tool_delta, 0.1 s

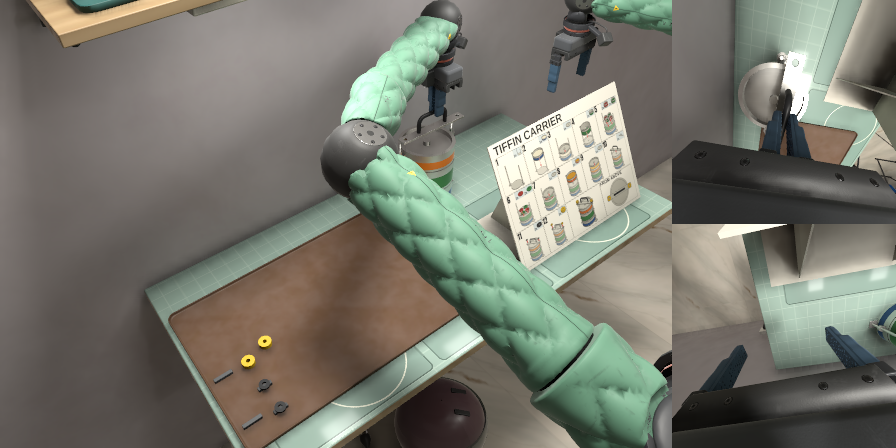R 528 706 1276, 0 100 0, -79 0 -62, 110. L 183 688 1142, 0 100 0, 55 0 -84, 9. Base. Camera 946, -5 67 74, 100 8 0

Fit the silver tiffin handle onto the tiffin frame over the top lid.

R500500500 L501485508501501500491
